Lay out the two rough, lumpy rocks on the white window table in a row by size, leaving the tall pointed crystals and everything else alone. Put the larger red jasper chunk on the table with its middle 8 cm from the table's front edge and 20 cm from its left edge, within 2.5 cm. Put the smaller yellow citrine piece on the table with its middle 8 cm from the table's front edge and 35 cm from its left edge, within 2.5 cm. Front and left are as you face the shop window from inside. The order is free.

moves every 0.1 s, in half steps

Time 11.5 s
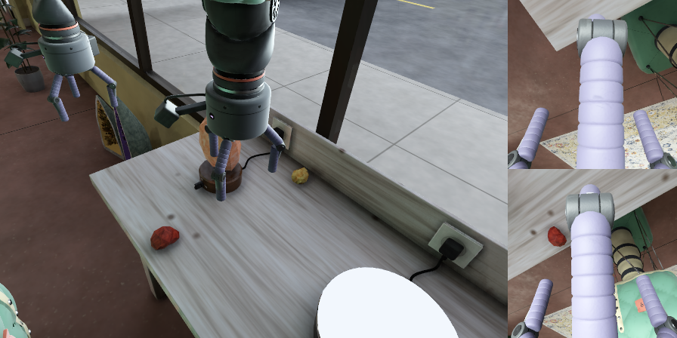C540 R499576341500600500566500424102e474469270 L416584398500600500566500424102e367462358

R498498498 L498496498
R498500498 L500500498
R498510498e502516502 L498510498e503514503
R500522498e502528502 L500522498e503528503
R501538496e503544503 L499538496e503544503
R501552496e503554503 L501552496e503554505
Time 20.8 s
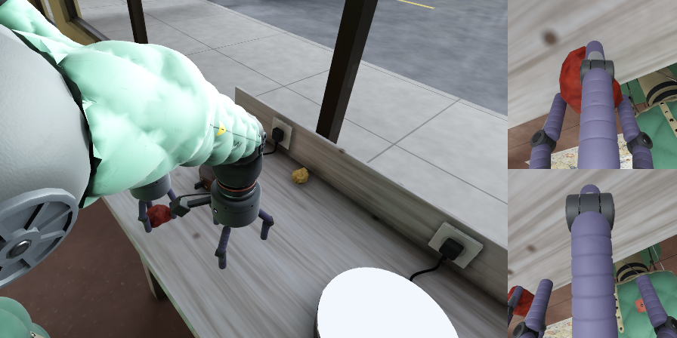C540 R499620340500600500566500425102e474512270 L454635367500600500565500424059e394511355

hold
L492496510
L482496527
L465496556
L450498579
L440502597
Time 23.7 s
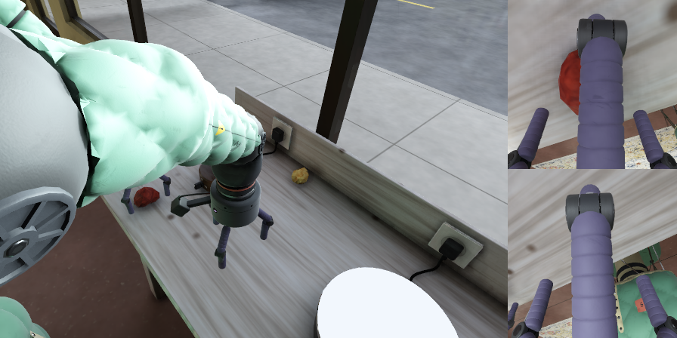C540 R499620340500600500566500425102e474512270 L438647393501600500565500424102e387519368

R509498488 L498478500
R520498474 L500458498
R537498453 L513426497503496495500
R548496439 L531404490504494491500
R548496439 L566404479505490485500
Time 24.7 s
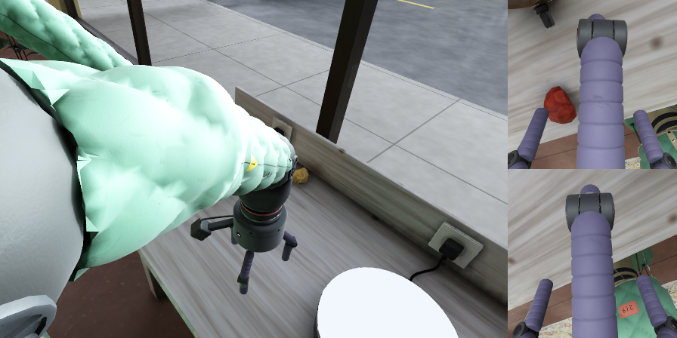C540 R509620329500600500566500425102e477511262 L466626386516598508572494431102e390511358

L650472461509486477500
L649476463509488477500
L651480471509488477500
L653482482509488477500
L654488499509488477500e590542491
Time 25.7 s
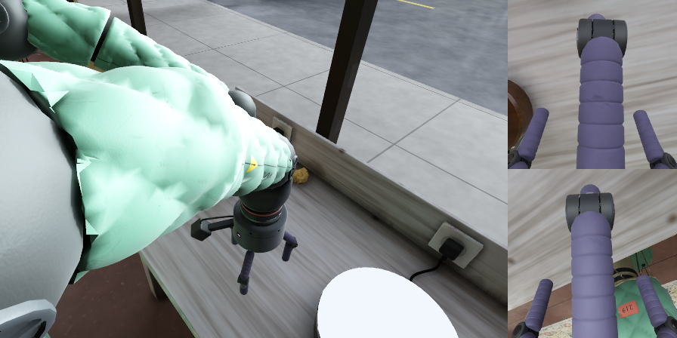C540 R509620329500600500566500425102e477511262 L523623390540589524580480443102e422527354

L588528615509488479500
L569528615508490481500
L548524598507492485500
L532518577
L517510547
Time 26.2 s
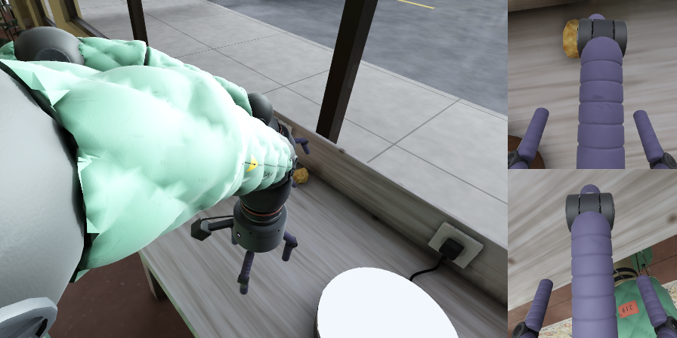C540 R509620329500600500566500425102e477511262 L535628409546584530581474447102e431543360

hold
hold
L497498503500500500500
hold
hold
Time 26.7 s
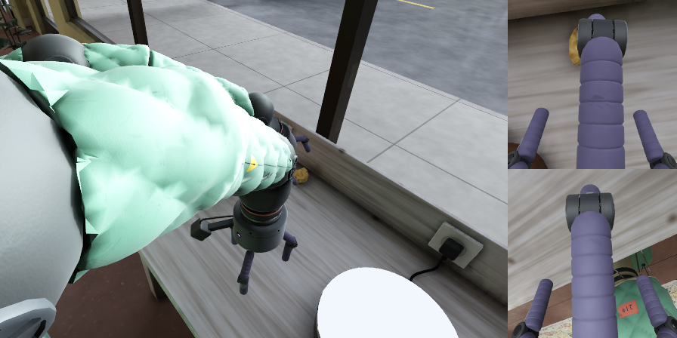C540 R509620329500600500566500425102e477511262 L536629411547583530581474447102e432546361

hold
hold
hold
R498496500
R496494499
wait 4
L501504504
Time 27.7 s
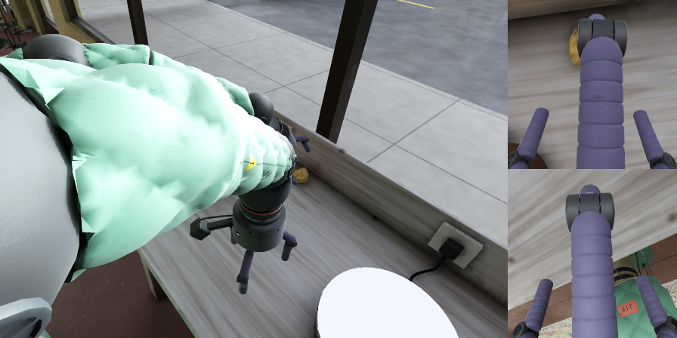C540 R509619329500600500566500425102e477511262 L536629411547583530581474447102e432546361

L507514514
L515534524
L523548534
L529556535500500498500
L530556531
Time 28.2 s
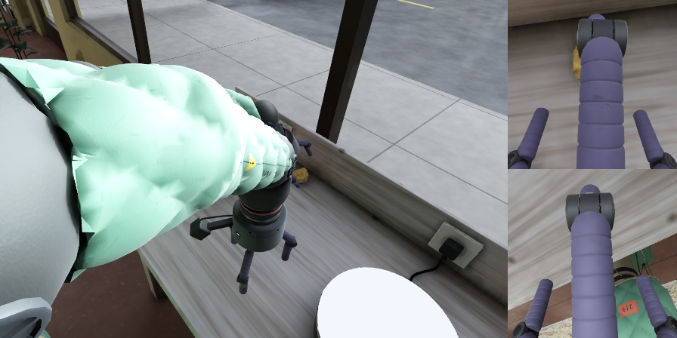C540 R509619329500600500566500425102e477511262 L540637417546583530581474447102e436556362

R498496498 L527548524
L523540517
L516530512
L511520506
hold
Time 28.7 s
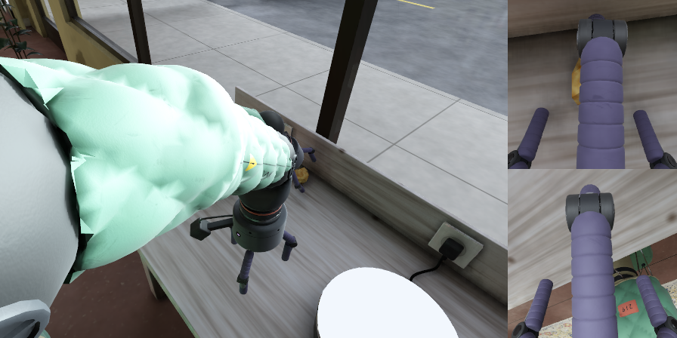C540 R509619329500600500566500425102e477511262 L544644420547583530581473447102e441570361

hold
hold
L497496497502502498460
L497496497500502500460
L497496497500500500460
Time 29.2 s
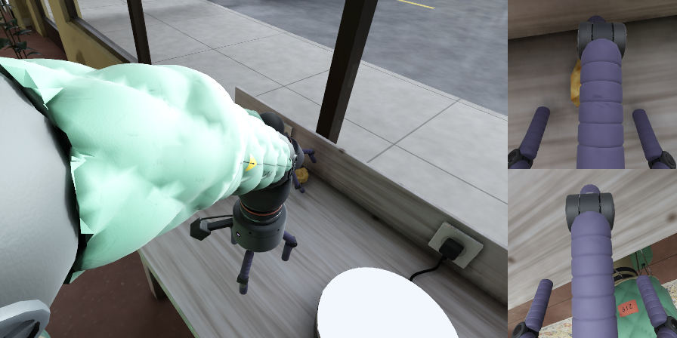C540 R509619329500600500566500425102e477511262 L545644420547583530580473446094e441571361

L496496499500500500460
L496498499500500500460
L496496499500500500460
L497496497500500500460
L497496497500500500460
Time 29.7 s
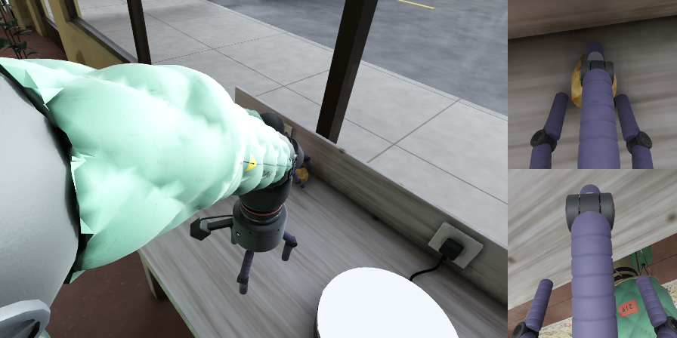C540 R509619329500600500566500425102e477511262 L544645420547583530580474447052e441572361

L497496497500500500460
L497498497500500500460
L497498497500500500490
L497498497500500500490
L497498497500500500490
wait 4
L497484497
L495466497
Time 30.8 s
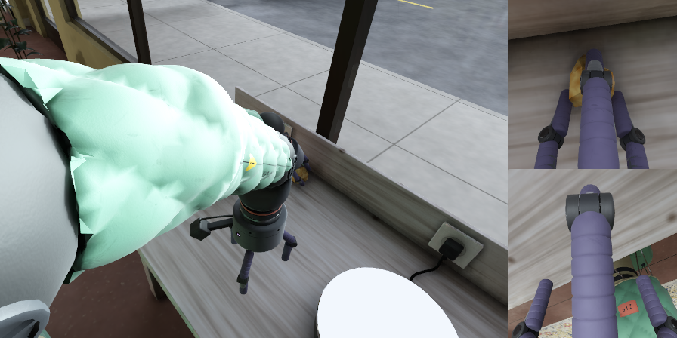C540 R509619329500600500566500425102e477511262 L545644420547583530580473447045e441571361

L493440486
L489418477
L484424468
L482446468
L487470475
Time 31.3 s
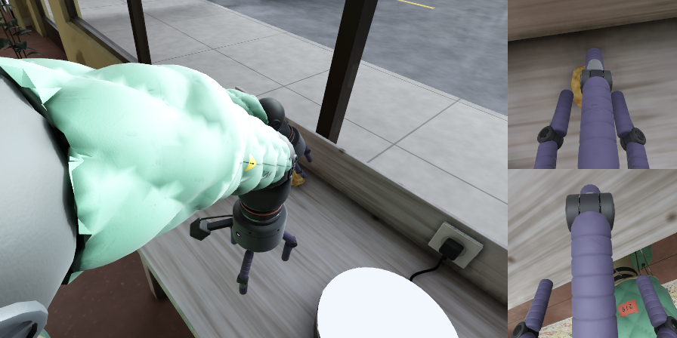C540 R509619329500600500566500425102e477511262 L543633416547583530580473447046e438558361

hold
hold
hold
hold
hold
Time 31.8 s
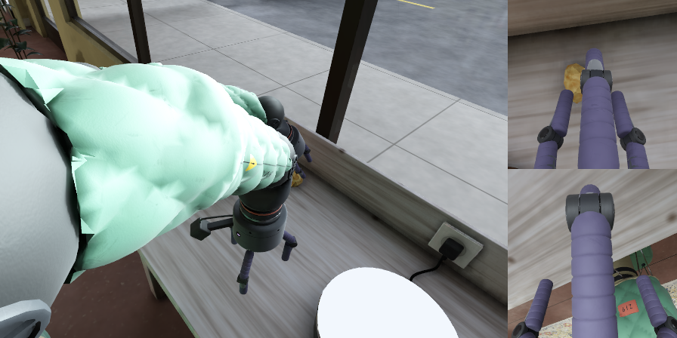C540 R509619329500600500566500425102e477511262 L542632414547583530580473447046e437556360

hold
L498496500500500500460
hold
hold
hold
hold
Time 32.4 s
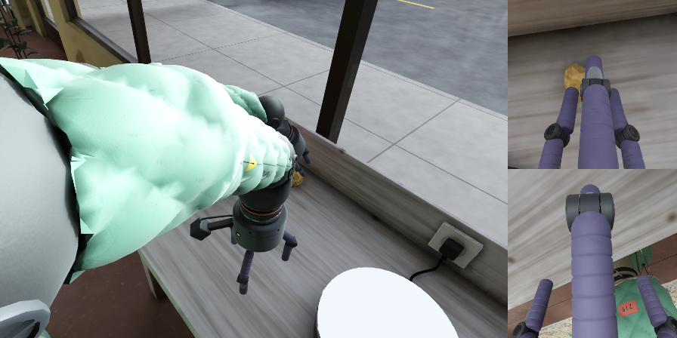C540 R509619329500600500566500425102e477511262 L542631414547583530580474447029e437556360

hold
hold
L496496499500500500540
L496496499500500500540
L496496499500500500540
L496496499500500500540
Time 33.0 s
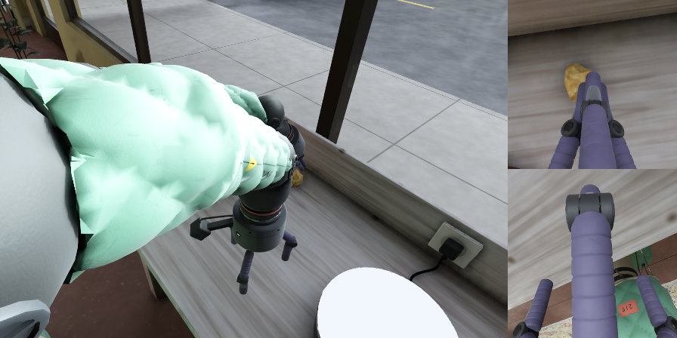C540 R509619329500600500566500425102e477511262 L542631414547583530580474447003e437556360

L498496498500500500540
L498496498500500500540
L498496498500500500540
L498496500500500498540
L496496499500500498540
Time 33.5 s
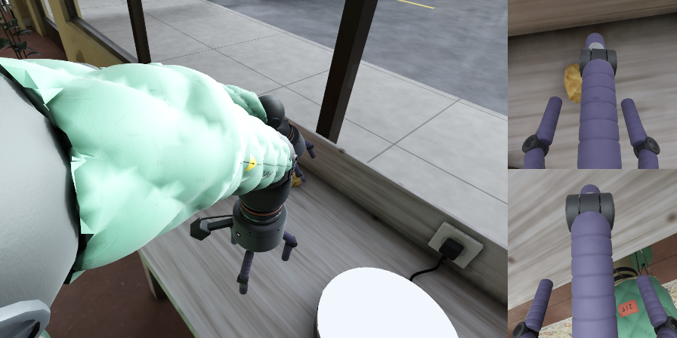C540 R509619329500600500566500425102e477511262 L542631414547583530580473447081e437556360

L496498499500500500529
hold
hold
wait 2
L486502499
L475510503500500502500
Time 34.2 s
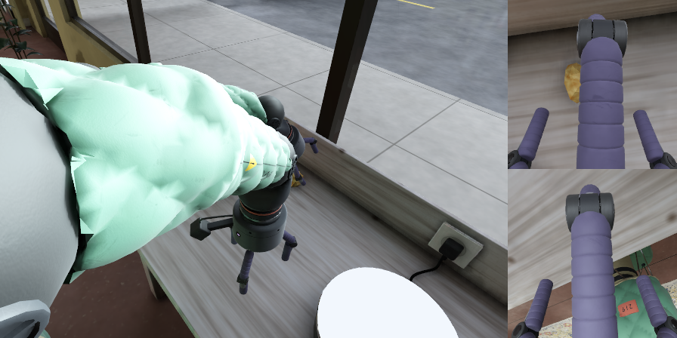C540 R509619329500600500566500425102e477511262 L542632414547583530580474447102e437556360

L472532508497498505500
L479552514494498509500
L493562515494500511500
L505558513496500509500
L508542510496500507500
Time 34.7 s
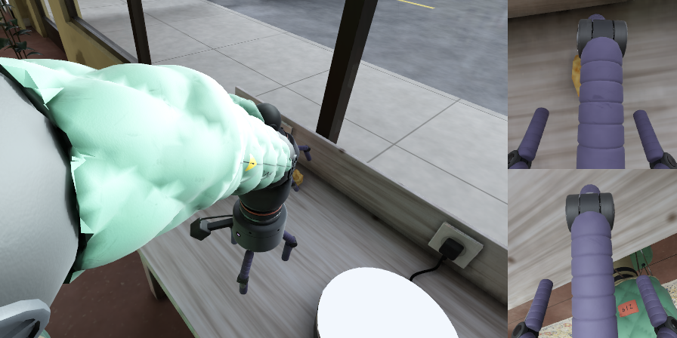C540 R509619329500600500566500425102e477511262 L539641417542586527582476448102e438563362

L507526506
L503512503
hold
L498500500
L498496500500500498460
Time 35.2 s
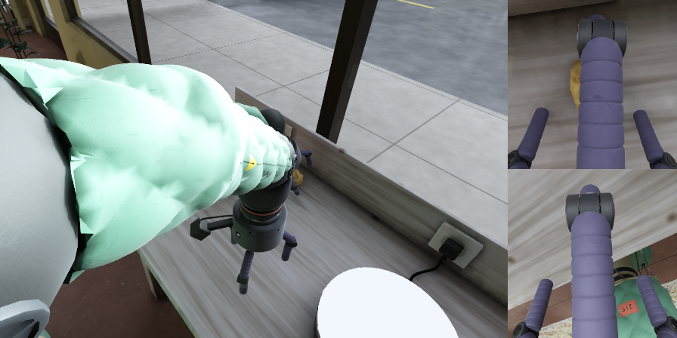C540 R509619329500600500566500425102e477511262 L541645418541587526582477448102e441570361

L496496499500500498460
L496496499500500498460
L496496499
hold
L497498497500500500460
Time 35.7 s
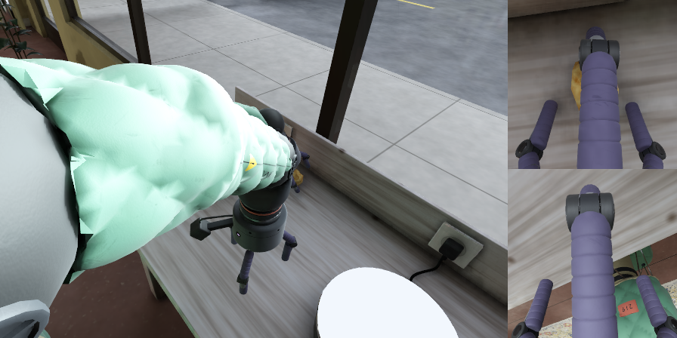C540 R509619329500600500566500425102e477511262 L541645418541587527582477448074e440570361

L497498497500500500460
L497496497500500500460
L497496497500500500460
L498496500500500500460
L498496500500500500490
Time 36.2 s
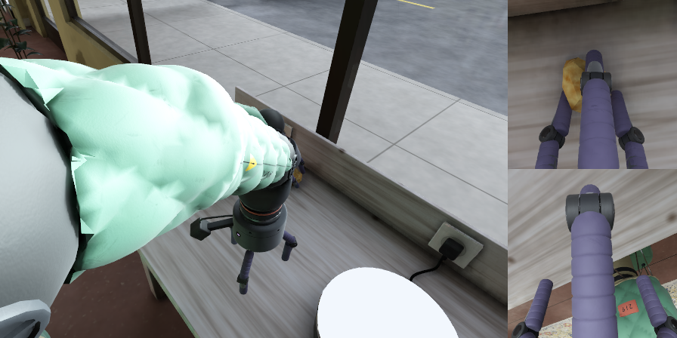C540 R509619329500600500566500425102e477511262 L541645418541587526582477448043e440570361

L498496500500500500490
L496496499502500500490
hold
hold
L497496497500500500500
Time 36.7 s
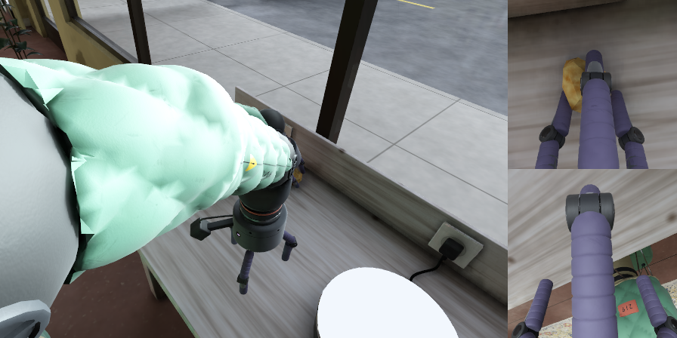C540 R509619329500600500566500425102e477511262 L541645418541587527582477448042e441570361

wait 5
L497494497
hold
hold
hold
L496480499
L495464497
L491440486
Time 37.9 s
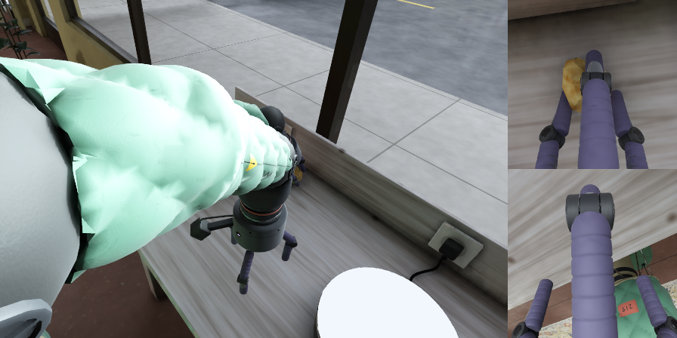C540 R509619329500600500566500425102e477511262 L541642418541587527582477448042e440568361

L487426475
L484428468
L486444468
L489468475
hold
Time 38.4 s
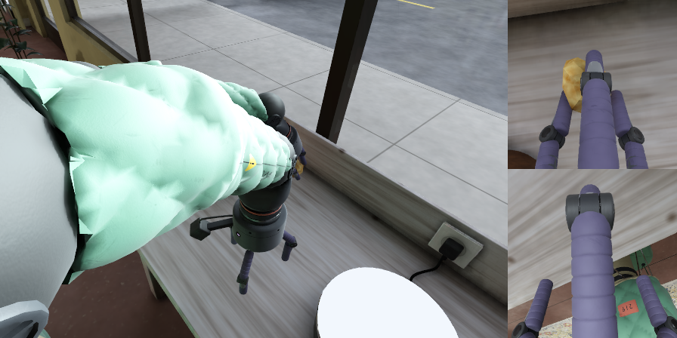C540 R509619329500600500566500425102e477511262 L539632413541587527582477448042e437555360

L495490495
hold
hold
hold
L492496482
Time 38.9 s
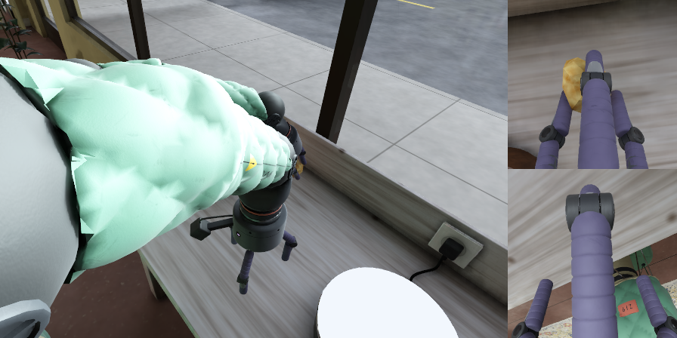C540 R509619329500600500566500425102e477511262 L538632412541587527582477448042e437554360

L483496464
L468496432
L451496405
L428496388
L410498384498500502500
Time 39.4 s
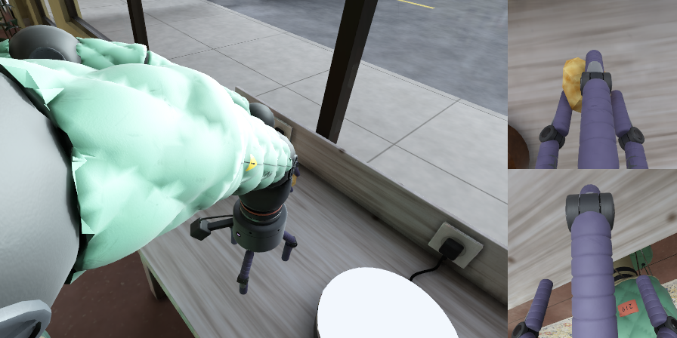C540 R509619329500600500566500425102e477511262 L531632398541587527582477448042e431542357

L393498391
L380500400e430414481
L370500412
L363500423
L357498434
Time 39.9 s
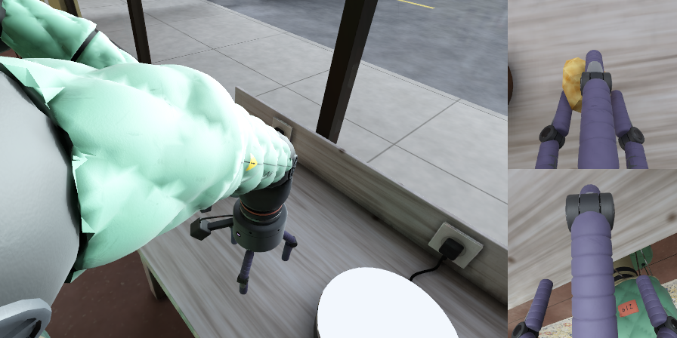C540 R509619329500600500566500425102e477511262 L508632380541587527582477448042e417525353

L353500442
L352502447
L351506451
L355512452
L360518455
